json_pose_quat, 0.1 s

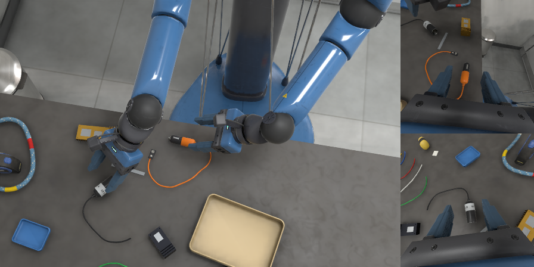R 474 -357 91, 47 -46 -75, -70 -71 0, 60. L 345 -140 91, -9 -78 -62, -99 12 0, 60. Base. Camera 789 -101 1240, -36 -3 -93, -9 100 0
{"right": {"position": [0.474, -0.357, 0.091], "rotation": [0.133, 0.866, -0.354, 0.326], "gripper": 0.060}, "left": {"position": [0.345, -0.140, 0.091], "rotation": [0.327, 0.597, -0.672, 0.290], "gripper": 0.060}, "base": [0.000, 0.000, 0.000]}

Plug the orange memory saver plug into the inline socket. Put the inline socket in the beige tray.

{"right": {"position": [0.478, -0.363, 0.072], "rotation": [0.135, 0.865, -0.358, 0.325], "gripper": 0.046}, "left": {"position": [0.343, -0.151, 0.074], "rotation": [0.331, 0.593, -0.674, 0.292], "gripper": 0.042}}
